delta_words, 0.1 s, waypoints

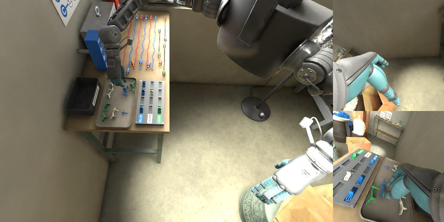R -181 643 525, 20 98 -1, -13 2 -99, 6, tips 15 32 125, 15 62 125, 7 43 74, -10 40 66. L 340 513 65, 0 100 0, 79 0 62, 96, tips 15 12 123, 21 -106 124, 4 -106 125, -13 -107 122. Camera 700, 5 87 50, 100 -5 0

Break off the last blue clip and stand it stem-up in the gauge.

R left 5 down 8 near 1 tipleft 2 open 1t500500500i500500500m500500500r500501500 L right 0 tipaway 0
